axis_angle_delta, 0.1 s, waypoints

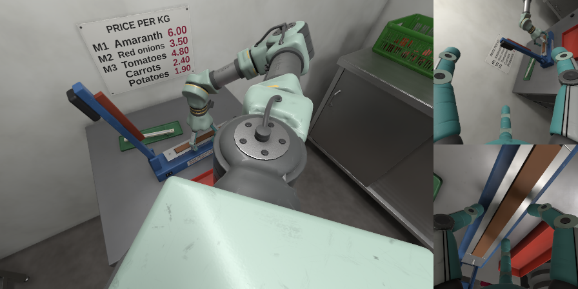R 260 -552 85, 0 0 -100, -78 62 0, 77, tips 0 -47 147, 40 23 147, -40 23 147. L 459 45 444, -9 -99 -7, -91 11 -41, 142, tips 0 82 147, 71 -41 147, -71 -41 147. Base. Head -73 51. Camera 48 -75 690, 19 -60 -77, -95 -30 0

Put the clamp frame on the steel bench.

right position: 0.0 0.0 -0.8; rotation: -0.09 -0.24 0.97 0.5; gripper: 7.8; thumb: 0.0 0.0 0.0; index: 0.0 0.0 0.0; middle: 0.0 0.0 0.0
left position: 0.0 0.0 0.0; rotation: -0.71 -0.70 -0.10 0.1
base: 0.0 0.0 0.0
head: 0.5 -0.1
